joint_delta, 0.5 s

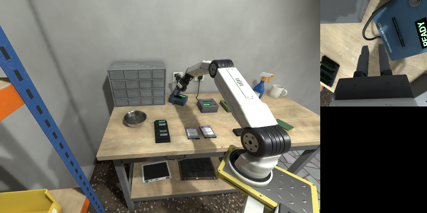R joints 40 62 55 28 53 -43, 657 -364 106, 41 15 -90, -15 -96 -23, 18. Camera 167 412 586, 54 -64 -55, -76 -65 0

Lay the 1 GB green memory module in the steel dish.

R463406687551445818500
